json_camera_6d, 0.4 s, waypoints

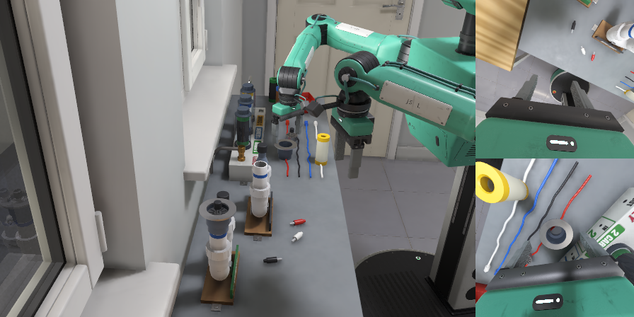R 171 -83 1680, 0 87 48, -77 31 -56, 102. L 236 11 1054, 0 88 48, -19 -47 86, 70. Base. Camera 828, 1 -88 -48
{"right": {"position": [0.171, -0.083, 1.680], "rotation": [0.642, 0.371, -0.671, -0.767, 0.312, -0.561], "gripper": 0.102}, "left": {"position": [0.236, 0.011, 1.054], "rotation": [-0.983, 0.091, -0.162, -0.186, -0.474, 0.861], "gripper": 0.070}, "base": [0.000, 0.000, 0.000]}

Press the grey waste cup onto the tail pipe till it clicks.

{"right": {"position": [0.168, -0.050, 1.697], "rotation": [0.642, 0.372, -0.671, -0.767, 0.312, -0.561], "gripper": 0.102}, "left": {"position": [0.236, 0.011, 1.054], "rotation": [-0.983, 0.091, -0.162, -0.186, -0.475, 0.860], "gripper": 0.070}, "base": [-0.001, -0.001, 0.000]}
